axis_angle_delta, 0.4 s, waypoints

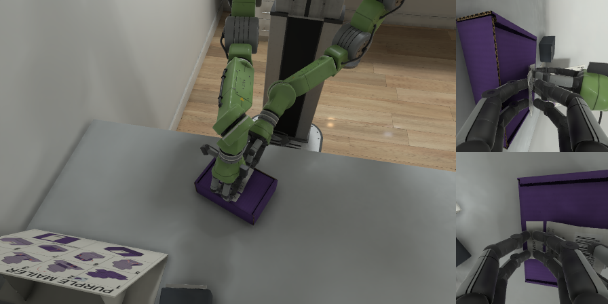R 672 -96 881, 18 -5 -98, -95 27 -18, 2, tips 19 -10 146, 18 8 146, -18 9 146, -18 -10 147. L 589 -73 898, 89 -25 -38, 36 -10 93, 6, tips 18 11 145, 18 -11 145, -18 -11 145, -18 10 145. Base. Camera 1041 48 1643, -54 -19 -82, -29 96 -3

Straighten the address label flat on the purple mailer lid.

right position: -0.3 0.0 -1.1; rotation: 0.03 1.00 -0.02 0.6; gripper: 1.5; thumb: 0.0 0.0 0.0; index: 0.0 1.3 0.5; middle: 0.0 1.0 0.4; ring: 0.0 0.0 0.0
left position: 0.1 0.0 -0.1; rotation: -0.01 1.00 0.06 0.1; gripper: 2.8; thumb: 0.0 0.8 0.2; index: 0.0 -1.4 0.1; middle: 0.0 -0.9 0.2; ring: 0.0 0.9 0.1
base: 0.0 0.0 0.0
